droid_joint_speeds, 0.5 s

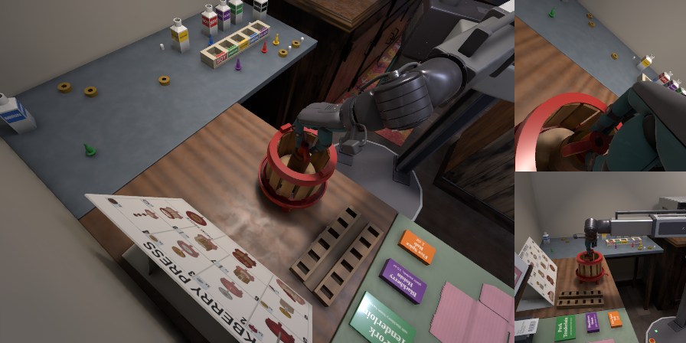R joints 34 88 177 -37 -82 82, 562 -478 195, 0 0 -100, -39 -92 0, 19, tips 11 28 122, 21 61 122, 9 62 123, -8 29 64, -17 31 57. Torso joints 717. Base. Camera 951 -508 641, -53 -9 -85, -33 94 10

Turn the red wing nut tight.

[-0.01, 0.00, 0.020, -0.01, -0.13, 0.18, 0.96, 0.003, 0.001, 0.000, 0.000, 0.000, 0.000, 0.001, -0.006, -0.002, 0.000, 0.000, 0.000, 0.000, 0.000, 0.000, 0.000, 0.000, 0.000, 0.000]
